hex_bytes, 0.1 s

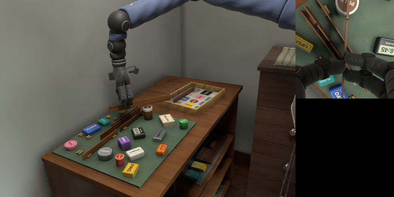R -136 492 1064, 2 100 -7, 37 -8 -93, 0, tips 0 -11 159, 15 9 160, -15 9 160. Camera 597, -3 40 91, 100 7 0

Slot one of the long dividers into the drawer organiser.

95874F7EF8147D99F7FFF800800800800800800800800800
